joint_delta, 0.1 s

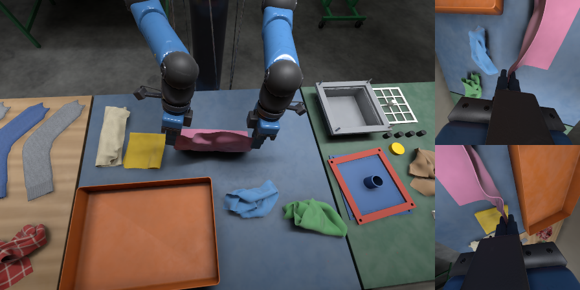R joints -25 6 97 -18 -92 -66, 502 -98 174, 30 -21 -93, 95 0 31, 5. L joints -8 3 101 1 -89 -83, 504 155 168, 25 -5 -97, -97 1 -25, 6. Torso joints 840. Base. Camera 738 10 704, -39 5 -92, 0 100 6

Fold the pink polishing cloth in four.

R510525444504528501495 L505530440504519495499 B500500500
